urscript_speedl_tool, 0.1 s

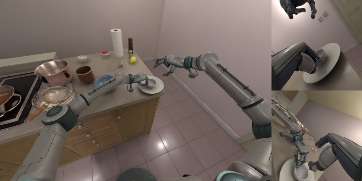R 145 344 494, -49 83 27, -72 -56 40, 60, tips 15 10 122, 23 85 123, 7 85 123, -9 32 78, -18 32 70. L 74 502 537, 41 88 25, -78 48 -41, 0, tips 15 -44 120, 23 -58 122, 6 -57 123, -8 -28 64, -17 -31 56. Camera 535, 0 72 69, 100 0 0

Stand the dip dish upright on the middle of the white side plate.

speedl(in_tool([0.000, 0.000, 0.000, 0.00, 0.00, 0.00]), a=5) # right
rq_move(91) # right
set_thumb([0.000, 0.000, 0.000]) # right
set_index([0.000, 0.000, 0.000]) # right
set_middle([0.000, 0.000, 0.000]) # right
set_ring([0.000, 0.000, 0.000]) # right
set_little([0.000, 0.000, 0.000]) # right
speedl(in_tool([-0.001, -0.004, -0.009, 0.00, 0.00, 0.00]), a=5) # left
rq_move(255) # left
set_thumb([-0.020, 0.070, 0.030]) # left
set_index([0.010, -0.020, 0.010]) # left
set_middle([0.000, -0.060, 0.030]) # left
set_ring([0.000, 0.000, 0.000]) # left
set_little([0.003, 0.001, -0.009]) # left
